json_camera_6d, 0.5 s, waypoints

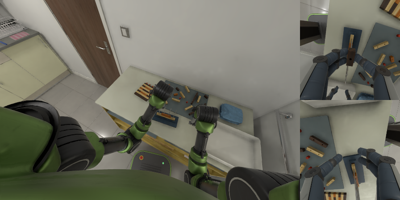R 295 133 683, 0 54 84, -46 75 -49, 34, tips 0 -26 146, 12 25 147, -12 25 147. L 81 29 681, 0 57 82, 28 -79 55, 12, tips 0 16 145, 12 -12 147, -12 -13 147. Base. Camera 801, 0 -54 -84
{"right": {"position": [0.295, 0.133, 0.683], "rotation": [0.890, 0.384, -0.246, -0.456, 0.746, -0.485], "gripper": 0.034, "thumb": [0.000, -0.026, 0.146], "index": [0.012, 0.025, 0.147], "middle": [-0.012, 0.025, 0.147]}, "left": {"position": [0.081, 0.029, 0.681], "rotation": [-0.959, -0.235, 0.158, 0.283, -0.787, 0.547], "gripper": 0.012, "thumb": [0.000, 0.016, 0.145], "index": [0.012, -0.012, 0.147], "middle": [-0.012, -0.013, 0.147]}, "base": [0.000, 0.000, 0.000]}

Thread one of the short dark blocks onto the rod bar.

{"right": {"position": [0.294, 0.133, 0.683], "rotation": [0.890, 0.384, -0.246, -0.456, 0.745, -0.486], "gripper": 0.034, "thumb": [0.000, -0.026, 0.146], "index": [0.012, 0.026, 0.147], "middle": [-0.012, 0.025, 0.147]}, "left": {"position": [0.081, 0.030, 0.683], "rotation": [-0.959, -0.235, 0.158, 0.284, -0.787, 0.547], "gripper": 0.000, "thumb": [0.000, 0.012, 0.143], "index": [0.012, -0.007, 0.145], "middle": [-0.012, -0.009, 0.146]}, "base": [0.000, 0.000, -0.001]}
